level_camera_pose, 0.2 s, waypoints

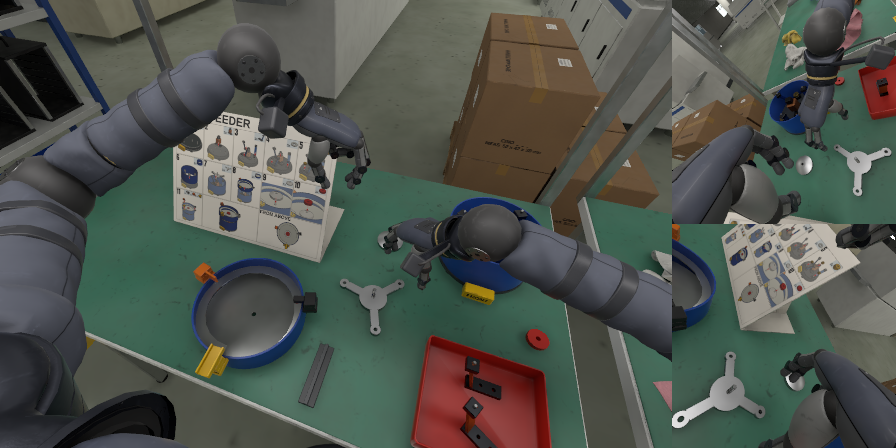R 135 497 343, 1 100 0, -47 0 88, 81, tips 15 -1 124, 24 94 125, 7 94 125, -10 40 66, -21 39 59. L 4 337 403, 1 100 3, -98 1 -18, 26, tips 15 -26 124, 24 -67 125, 7 -67 125, -10 -40 66, -22 -39 59. Base. Head 20 48. Camera 1437, 0 74 67, 100 0 0
R534624336501600500453500588081t500500500i500500500m500500500r500500500l500500500 L501584351501600503402501482026t500500500i500500500m500500500r500500500l500500500 B500500500 E500500

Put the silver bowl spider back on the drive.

R523635334500600500461500592082t500499500m500501500 L485581349500600501402500479026i499500500r500500499
